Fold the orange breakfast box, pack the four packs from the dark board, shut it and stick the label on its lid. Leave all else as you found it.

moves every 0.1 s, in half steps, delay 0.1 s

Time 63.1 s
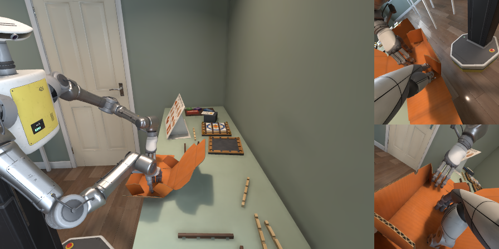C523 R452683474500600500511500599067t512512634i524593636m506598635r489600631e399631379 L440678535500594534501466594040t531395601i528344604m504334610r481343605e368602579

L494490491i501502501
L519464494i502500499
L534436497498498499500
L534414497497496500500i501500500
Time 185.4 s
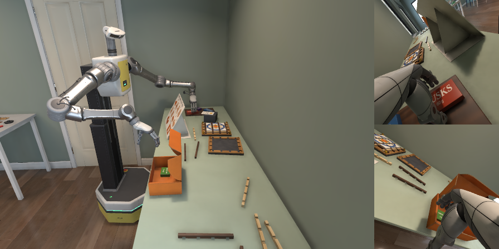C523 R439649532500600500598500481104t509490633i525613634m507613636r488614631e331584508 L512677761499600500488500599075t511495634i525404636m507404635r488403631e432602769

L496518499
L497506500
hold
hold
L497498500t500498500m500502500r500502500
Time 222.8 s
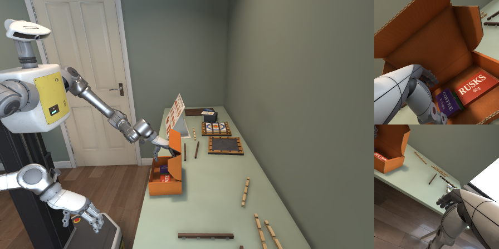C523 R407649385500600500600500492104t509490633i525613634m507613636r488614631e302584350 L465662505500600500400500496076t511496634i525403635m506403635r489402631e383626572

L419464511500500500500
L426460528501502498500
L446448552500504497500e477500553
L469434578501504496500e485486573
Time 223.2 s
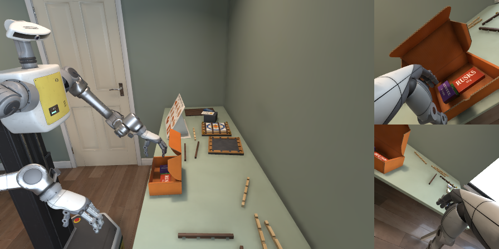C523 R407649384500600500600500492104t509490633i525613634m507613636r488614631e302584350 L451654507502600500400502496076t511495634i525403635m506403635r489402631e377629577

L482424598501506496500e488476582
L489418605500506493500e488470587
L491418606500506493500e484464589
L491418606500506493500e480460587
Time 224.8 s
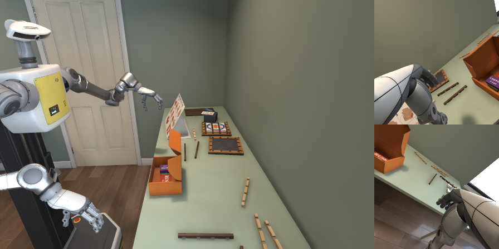C523 R407649385500600500600500492104t509490633i525613634m507613636r488614631e302584350 L445606567518598499402518508076t511495634i525403635m506403635r489402631e360605628

B501504499
L497498500 B503510499
B504517498
B506523497
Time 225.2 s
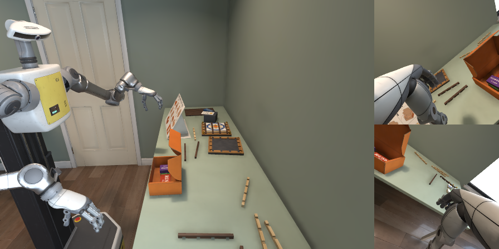C523 R407650387500600500600500491104t509490633i525613634m507613636r488614631e302584353 L445605569518598499402518509076t511495634i525403635m506403635r489402631e361605631

B508530495
B510536495
B511541494
B512546493
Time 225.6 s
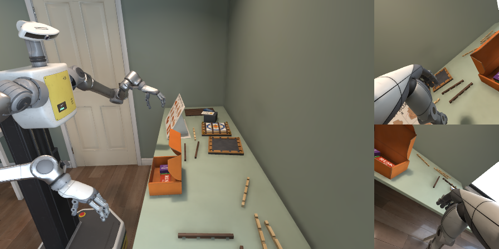C523 R409649399500600500600500490104t509490633i525613634m507613636r488614631e303585363 L449605580518598499402518510076t511495634i525403635m506403635r489402631e364605641

B513551492
B514556492
B516561492
B517565491
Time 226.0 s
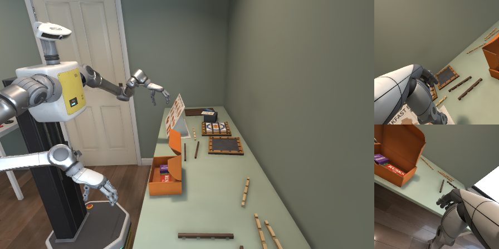C523 R411649421500600500599500488104t509490633i525613634m507613636r488614631e305584390 L456605602518598498402518512076t511495634i525403635m506403635r489402631e374605666

B518567491
B519569490
B520572490
B520574489
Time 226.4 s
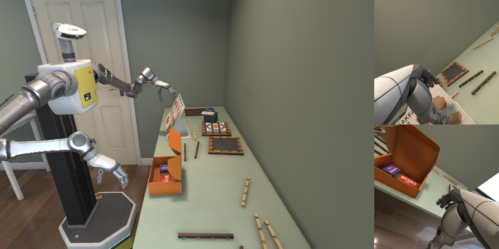C523 R416649447500600500599500485104t509490633i525613634m507613636r488614631e309584419 L465605626517598498403518515076t511495634i525403635m506403635r489402631e385605693

B520575489
B520575489
B520575490
B519573490
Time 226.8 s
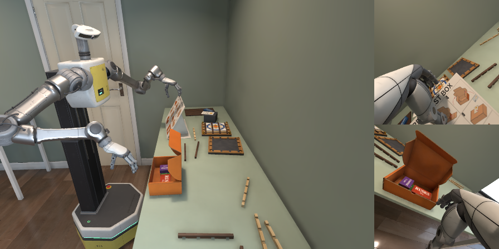C523 R421649475500600500598500482104t509490633i525613634m507613636r488614631e313584450 L476606653517598497403518518076t511495634i525403635m506403635r489402631e398605721

B519573490
B519571489
B519569490
B517565491
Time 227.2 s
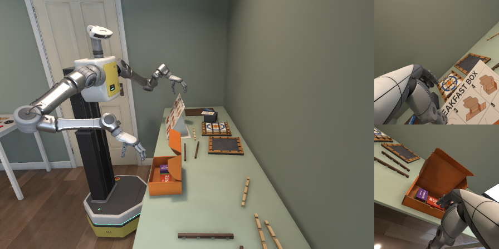C523 R427649501500600500598500479104t509490633i525613634m507613636r488614631e318584480 L487605678517598496404518521076t511495634i525403635m506403635r489402631e411605748

B516561492
B515558492
B514553492
B513548493
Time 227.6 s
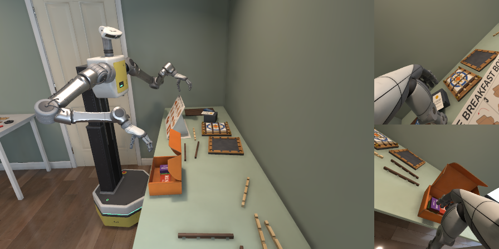C523 R432649523500600500597500477104t509490633i525613634m507613636r488614631e323584504 L497606698517598496404518523076t511495634i525403635m506403635r489402631e422605770

B512543494
B510538495
B508532495
B507525496
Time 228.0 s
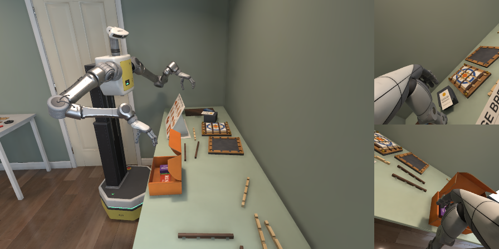C523 R436649537500600500597500475104t509490633i525613634m507613636r488614631e326584520 L503606711517598496405518525076t511495634i525403635m506403635r489402631e430605785

B505519497
B503512498
B501506499
hold
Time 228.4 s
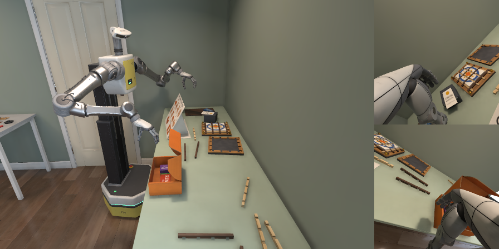C523 R437649542500600500597500474104t509490633i525613634m507613636r488614631e328584526 L506606716517598495405518525076t511495634i525403635m506403635r489402631e433605790

hold
hold
hold
hold
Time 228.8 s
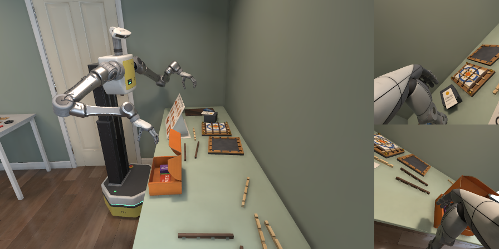C523 R437649542500600500597500474104t509490633i525613634m507613636r488614631e328584525 L506605715517598496405518525076t511495634i525403635m506403635r489402631e433605790

hold
hold
hold
L515504520500494500500t501496500i500503500m500503500r500503500
L536512543499488502500i500502500m500501500r500504500
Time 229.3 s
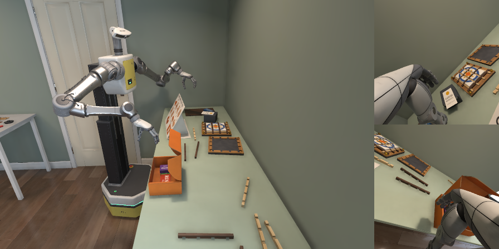C523 R437649542500600500597500474104t509490633i525613634m507613636r488614631e328584525 L506605715517598496405518525076t511495634i525403635m506403635r489402631e433605790

L560520567499482504500t500491500i500505500m500503500
L574524582499476504500t500499500i500501500m500501500
L583528591499472504500m500501500
L583532591499470504500
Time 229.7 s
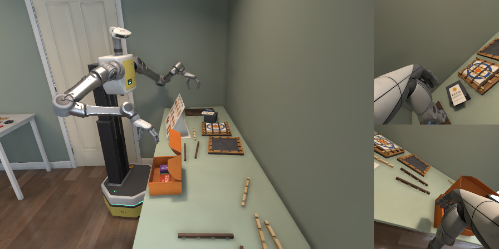C523 R437649542500600500597500474104t509490633i525613634m507613636r488614631e328584525 L517609727515599497402515514066t512489634i524407635m506406635r489406631e432603791

L581542589499468504500
L580554588499464504500
L574570582499458504500
L571584577498454506500
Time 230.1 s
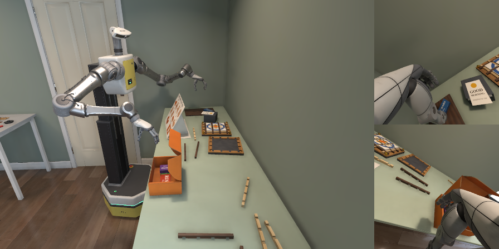C523 R437649542500600500597500474104t509490633i525613634m507613636r488614631e328584525 L536620747510600499401509488069t512491634i524406635m506406635r489406631e436604787

L566598569500452507500
L561604566500452507500
L556606559500452507500e540516443
L550606555501456506500
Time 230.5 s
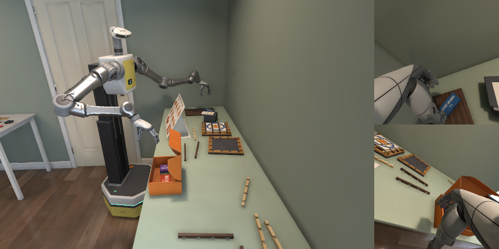C523 R437649542500600500597500474104t509490633i525613634m507613636r488614631e328584526 L549640762503600500410503456069t512491634i524406635m506406635r489406631e443609777

L537604541500468503500
L523602526502480501500
L509586511
L500564503501496498500
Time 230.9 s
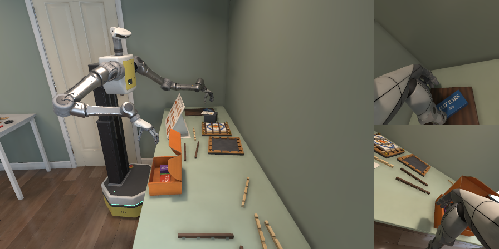C523 R437649542500600500597500474104t509490633i525613634m507613636r488614631e327584525 L556661769499600500421499439069t512491634i524406635m506406635r489406631e448611767

L498536499
hold
hold
hold
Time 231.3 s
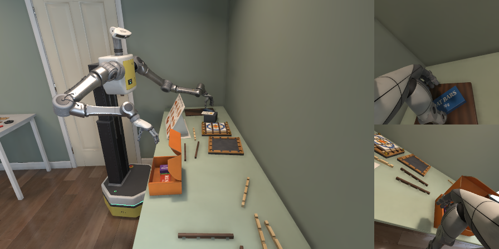C523 R437649542500600500597500474104t509490633i525613634m507613636r488614631e327584525 L556668769500600500421500438069t512491634i524406635m506406635r489406631e448613765

L497516498
L494532498
L494542498
L496538499
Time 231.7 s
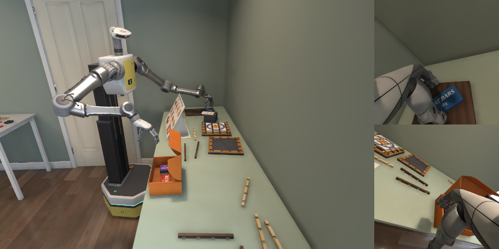C523 R437649542500600500597500474104t509490633i525613634m507613636r488614631e328584525 L556671769500600500421500438069t512491634i524406635m506406635r489406631e447614764

L497536500
L497530500
L499518502
hold
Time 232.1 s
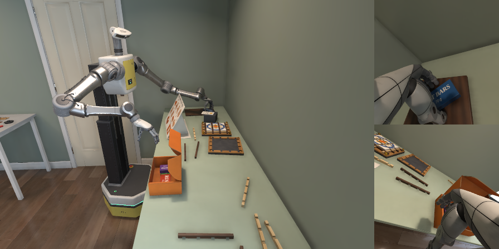C523 R437649542500600500597500474104t509490633i525613634m507613636r488614631e328584525 L556680769500600500421500438069t512491634i524406635m506406635r489406631e448616761

hold
L497498500
Lt500498500i500502500m500502500r500502500
Lt501495500i500505500m500505500r500505500
Lt501495500m500505500r500505500
Lt501495500i500505500m500505500r500505500
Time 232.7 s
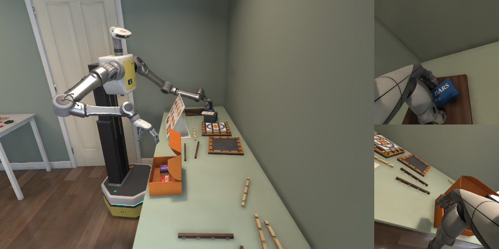C523 R437649542500600500597500474104t509490633i525613634m507613636r488614631e328584525 L556680769500600500421500438065t512490634i524409635m506408635r489408631e448616761

Lt501496500i500505500m500505500r500505500
Lt501496500i500505500m500505500r500505500
Lt501496500i500505500m500505500r500505500
Lt501496500i500505500m500505500r500505500
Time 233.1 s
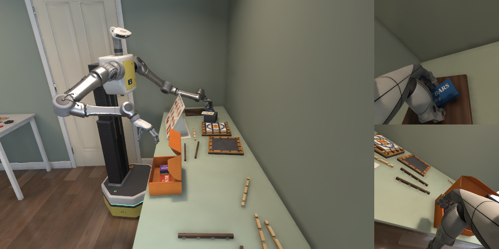C523 R437649542500600500597500474104t509490633i525613634m507613636r488614631e328584525 L556680769500600500421500438052t513483634i524416635m506415635r489415631e448616761

Li500505500m500505500r500505500
Lt500501500i501500500m500505500r500505500
Lt500496500i500501500m500500499r499500500
Lt501489499i500504499m500500499r500501500
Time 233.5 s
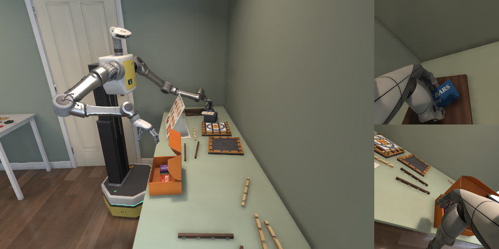C523 R437649542500600500597500474104t509490633i525613634m507613636r488614631e328584525 L556680769500600500421500438048t513483634i525419636m506420636r489420631e448616761

Lt501484498i499507499m500501499
Lt501487498m500503500
Lt501487498i499508499m500505500
Lt500488498r500503499
L497494500t500488498m500504499
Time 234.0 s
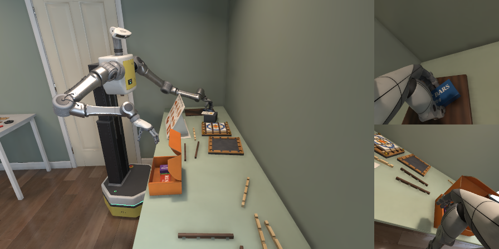C523 R437649542500600500597500474104t509490633i525613634m507613636r488614631e328584525 L556680769500600500421500438044t514480634i525420635m506419635r489419631e448616761

L497474500t500488498
L499450502t500487498r500501500e501486520
L499424502t500487498i500507499e502480528
L497408500t500487498e502476531
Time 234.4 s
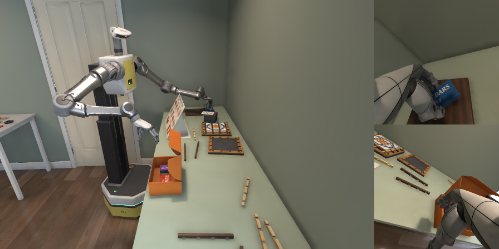C523 R437649542500600500597500474104t509490633i525613634m507613636r488614631e327584526 L556671769500600500421500438044t514480634i525420635m506420635r489419631e447614765

L492392494500504500500t500487498r500502500
L485384487501510498500t500487498
L472384473501522496500t500487498
L458386458501534496500t500487498
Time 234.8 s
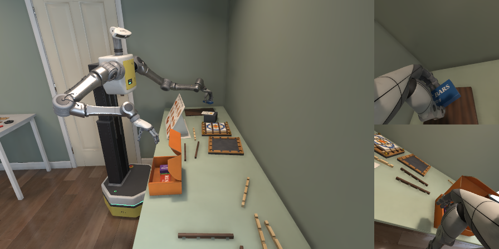C523 R437649542500600500597500474104t509490633i525613634m507613636r488614631e328584526 L553649766502600501417503444045t513480634i525420635m506419635r489419632e445610773

L445390446500544493500t500487498e464482558
L440394440500548493500t500487498e464478558
L433400435500548493500t500487498e467476553
L430404429500548493500t500487498
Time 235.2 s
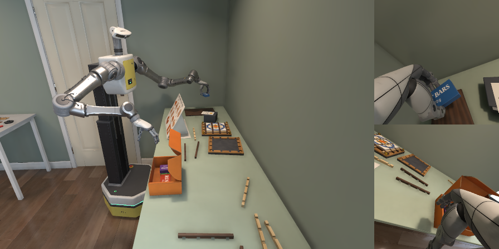C523 R437649542500600500597500474104t509490633i525613634m507613636r488614631e328584526 L542628754509600501404508473045t513480634i525420635m506419635r489419632e437606784

L425416422500546493500t500487498
L420428416500544493500t500487498
L413442409501538496500t500487498
L408454405501534496500t500487498
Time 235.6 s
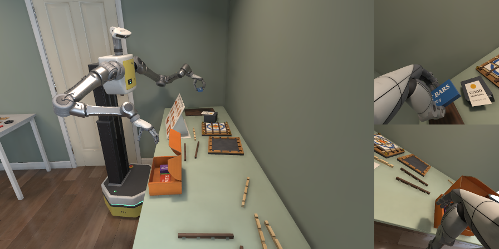C523 R437649542500600500597500474104t509490633i525613634m507613636r488614631e328584526 L528614739514599499401514499045t513480634i525420635m506419635r489419632e433604790

L408464405500532497500t500487498
L413468409500530497500t500487498
L430476426500524497500t500487498
L449482447500516497500t500487498
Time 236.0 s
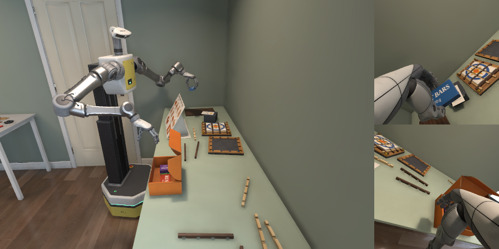C523 R437649542500600500597500474104t509490633i525613634m507613636r488614631e328584525 L511607721517599497404517520045t513480634i525420635m506419635r489419632e431605790

L471490472t500487498
L488494489499504502500t500487498
Lt500487498
Lt500487498
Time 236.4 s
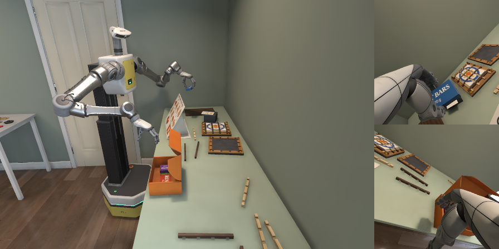C523 R437649542500600500597500474104t509490633i525613634m507613636r488614631e328584525 L506605715517598496405517525045t513480634i525420635m506419635r489419632e433606789

L498498503t500487498
Lt499487498 B499497500
Lt499487498 B498491501
Lt499487498 B496484502
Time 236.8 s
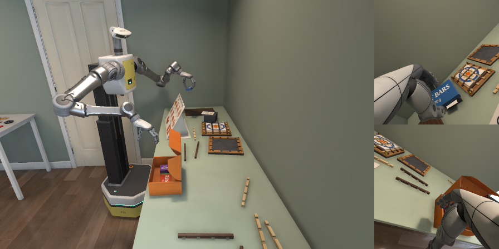C523 R437649541500600500597500475104t509490633i525613634m507613636r488614631e327584524 L505606715517599496405517525045t513481634i525420635m506419635r489419632e432605788

Lt499487498 B494477504
Lt499487498 B492471504
Lt499487498 B491465505
Lt499487498 B490459505
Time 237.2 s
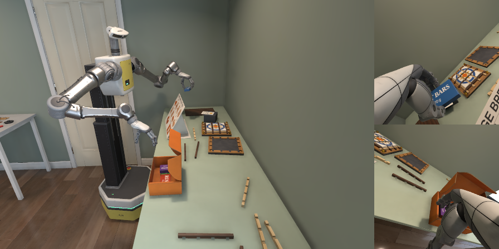C523 R434649531500600500597500476104t509490633i525613634m507613636r488614631e325584513 L500605705517598496405517524045t513481634i525420635m506419635r489419632e426605778

Lt499487498 B488453507
Lt499487498r500503499 B487448507
Lt499487498 B486443508
Lt499487498 B485439508
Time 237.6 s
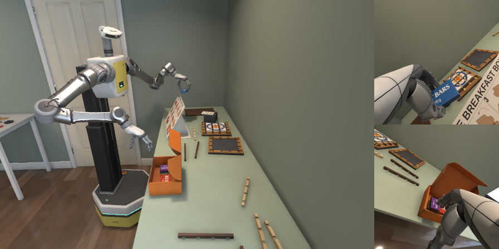C523 R429649513500600500597500478104t509490633i525613634m507613636r488614631e320584493 L492606688517598496404517522045t513481634i525420635m506420635r489420631e417605759

Lt499487498r500502500 B484435509
Lt499487498 B483432510
Lt499487498 B482429510
Lt499487498 B482427510
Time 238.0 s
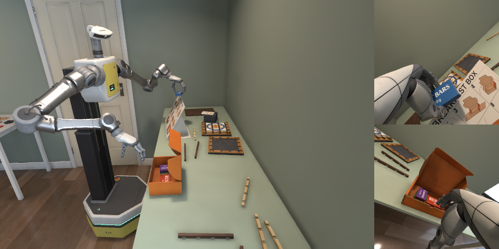C523 R423649488500600500598500480104t509490633i525613634m507613636r488614631e315584465 L482606665517599497404517520045t513481634i525420635m506420635r489420631e404605734

Lt499487498 B482425510
Lt499487498 B481424511
Lt499487498 B481425510
Lt499487498m500503500 B481426510
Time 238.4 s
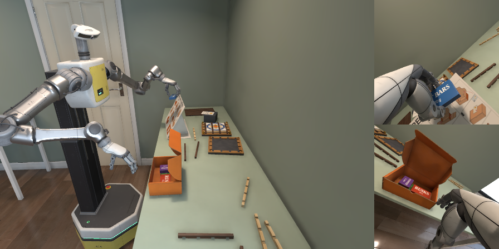C523 R418649463500600500599500483104t509490633i525613634m507613636r488614631e311584442 L472606642517599497403517517045t513481634i525420635m506420635r489420631e394605713

Lt499487498 B482427510
Lt499487498 B482427511
Lt499487498m500503499 B483430510
Lt499487498 B483433509
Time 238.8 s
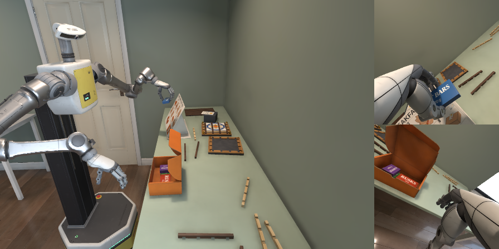C523 R413649433500600500599500486104t509490633i525613634m507613636r488614631e306584404 L460605613517598498403517514045t513481634i525420635m506419636r489420632e379605678

Lt499487498 B484436508
Lt499487498 B485440508
Lt499487498 B486444508
Lt499487498 B487450507
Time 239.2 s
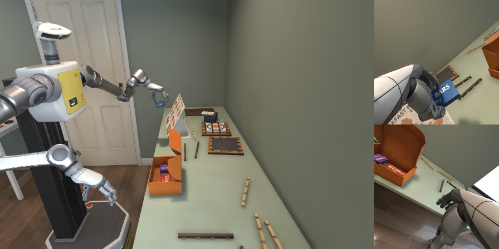C523 R409649412500600500599500488104t509490633i525613634m507613636r488614631e304584384 L453605594517598498402517512045t513481634i525420635m506419635r489420631e372605659

Lt499487498 B488454507
Lt499487498 B490460506
Lt499487498 B492466505
Lt499487498 B493473503
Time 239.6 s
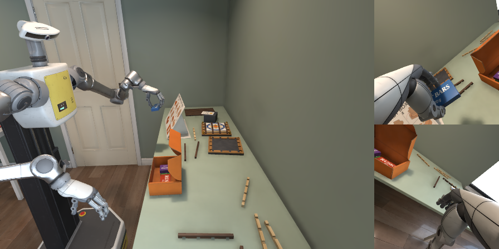C523 R407649395500600500600500490104t509490633i525613634m507613636r488614631e302584361 L447605577517598499402517510045t513481634i525420635m506419635r489420631e363605638

Lt499487498 B495479503
Lt499487498 B496486502
Lt499487498 B498493501
Lt498487498
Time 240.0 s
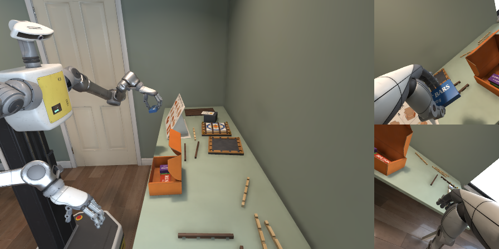C523 R406649389500600500600500491104t509490633i525613634m507613636r488614631e301584355 L446605571517599499402517510045t513481634i525420635m506419635r489420631e361605632

Lt498487498
Lt498487498
Lt498487498
Lt498487498
